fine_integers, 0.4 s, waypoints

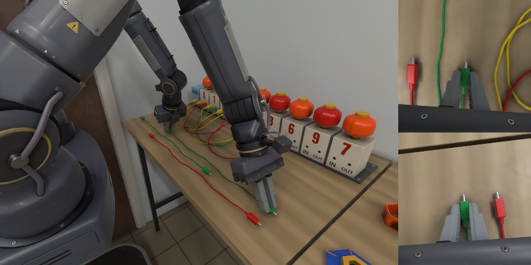R 447 -315 16, -1 -42 -91, -100 3 0, 12. L 451 178 16, 1 42 -91, 100 -3 0, 11. Base. Camera 143 -515 379, 49 74 -46, 82 -57 -5
44678,-31469,1638,19495,-20084,4301,1158,45139,17777,1648,-20139,-19481,-4455,1112,0,0,0

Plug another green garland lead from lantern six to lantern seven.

44744,-31397,2759,19499,-20078,4303,0,45148,17706,2761,-20143,-19479,-4454,0,-25,3,1
